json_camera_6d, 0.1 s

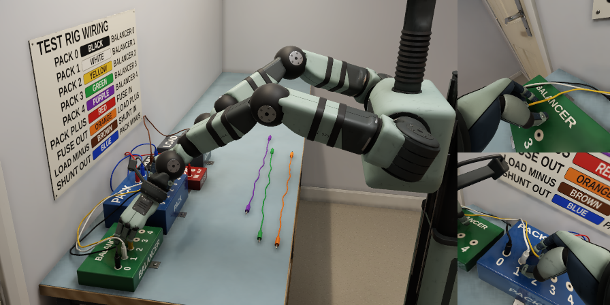R -180 90 1245, -15 99 -2, -96 -14 24, 12, tips 13 22 104, 12 57 105, 5 36 61, -8 34 55. L -249 196 1087, -43 77 47, 28 -38 88, 12, tips 13 -21 105, 13 -57 105, 5 -35 60, -8 -34 55. Base. Camera 678, 1 -92 -40
{"right": {"position": [-0.180, 0.090, 1.245], "rotation": [-0.231, -0.054, -0.971, -0.962, -0.139, 0.236], "gripper": 0.012, "thumb": [0.013, 0.022, 0.104], "index": [0.012, 0.057, 0.105], "middle": [0.005, 0.036, 0.061], "ring": [-0.008, 0.034, 0.055]}, "left": {"position": [-0.249, 0.196, 1.087], "rotation": [-0.858, -0.511, 0.054, 0.282, -0.379, 0.881], "gripper": 0.012, "thumb": [0.013, -0.021, 0.105], "index": [0.013, -0.057, 0.105], "middle": [0.005, -0.035, 0.060], "ring": [-0.008, -0.034, 0.055]}, "base": [0.000, 0.000, 0.000]}

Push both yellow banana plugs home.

{"right": {"position": [-0.178, 0.103, 1.249], "rotation": [-0.234, -0.061, -0.970, -0.963, -0.120, 0.240], "gripper": 0.013, "thumb": [0.013, 0.021, 0.105], "index": [0.012, 0.058, 0.105], "middle": [0.005, 0.037, 0.066], "ring": [-0.008, 0.033, 0.056]}, "left": {"position": [-0.248, 0.207, 1.095], "rotation": [-0.859, -0.509, 0.050, 0.281, -0.388, 0.878], "gripper": 0.013, "thumb": [0.013, -0.021, 0.105], "index": [0.013, -0.058, 0.105], "middle": [0.005, -0.036, 0.068], "ring": [-0.008, -0.034, 0.056]}, "base": [0.000, 0.000, 0.000]}
